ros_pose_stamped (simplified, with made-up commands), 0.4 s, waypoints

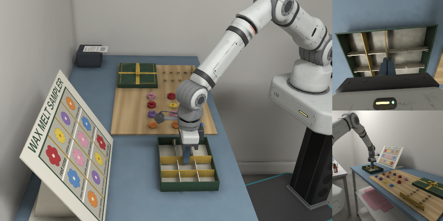R 683 171 35, 0 0 -100, -32 -95 0, 1. Base. Camera 1108 925 721, -36 -78 -51, -92 40 4
pose: {position: {x: 0.6828, y: 0.1712, z: 0.0345}, orientation: {x: 0.986, y: -0.164, z: -0.002, w: 0.001}}
gripper: {position: 0.0011}
base: {forward: 0.0000, left: 0.0000, turn_left: 0.000}

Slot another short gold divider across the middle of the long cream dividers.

pose: {position: {x: 0.6827, y: 0.1713, z: 0.0252}, orientation: {x: 0.986, y: -0.164, z: -0.002, w: 0.001}}
gripper: {position: 0.0000}
base: {forward: -0.0001, left: 0.0000, turn_left: 0.000}
